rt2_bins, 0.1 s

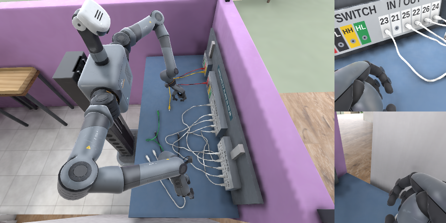R 450 -482 140, 39 11 -91, 9 -99 -8, 6, tips 17 31 108, 25 62 109, 6 44 75, -13 40 66. L 427 120 38, -8 -41 -91, -100 2 8, 9, tips 18 -28 107, 25 -64 109, 6 -44 75, -13 -40 67. Base. Camera 370 -569 984, -3 53 -85, 100 -1 -4

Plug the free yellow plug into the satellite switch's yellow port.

0 128 128 128 128 128 128 240 128 128 128 128 128 128 128 128 128 128 128 128 128 128 128 128 128 128 230 128 128 128 128 128 128 128 128 128 128 128 128 112 128 128
